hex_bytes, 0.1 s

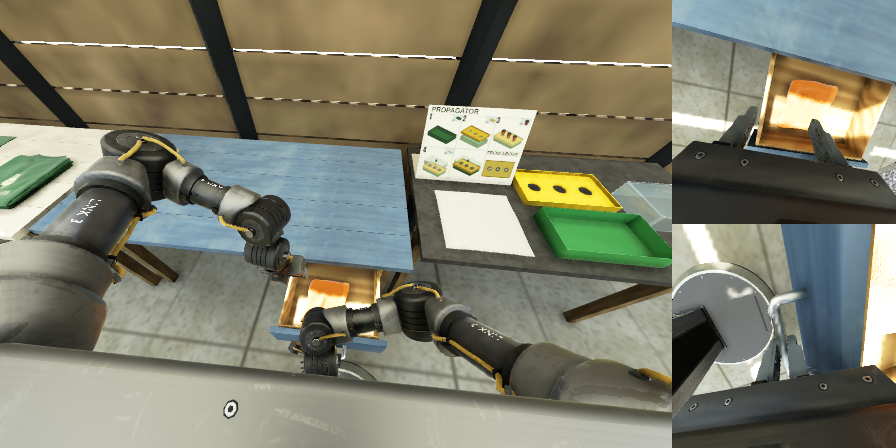R -29 804 104, 2 98 18, 11 -18 98, 12. L -131 612 291, 7 98 21, 99 -4 -12, 72. Base. Head 5 52. Camera 1511, 0 79 61, 100 0 0

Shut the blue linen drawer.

7FD81F8067DE804800FFF7F776E76E8147DB8005017FB800800800800
